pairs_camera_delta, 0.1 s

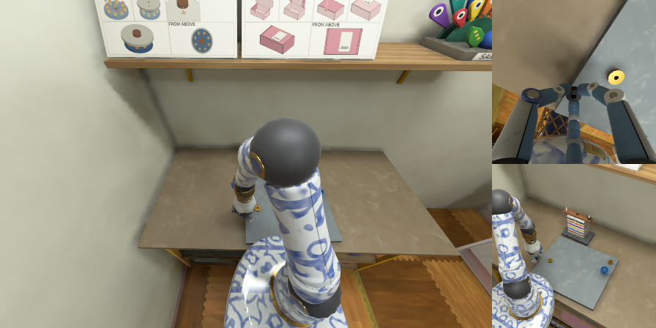R -6 222 733, 0 66 75, 100 -1 2, 17, tips 0 -14 146, 12 7 146, -19 11 147. Base. Camera 776, 0 -66 -75

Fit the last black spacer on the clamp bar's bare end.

position x=+0 y=+0 z=+0 grip=-15 thumb thumb_x=+0 thumb_y=+5 thumb_z=-3 index index_x=-7 index_y=-2 index_z=-3 middle middle_x=+10 middle_y=-5 middle_z=-4 | base forward=+0 left=+0 turn_left=+0.0
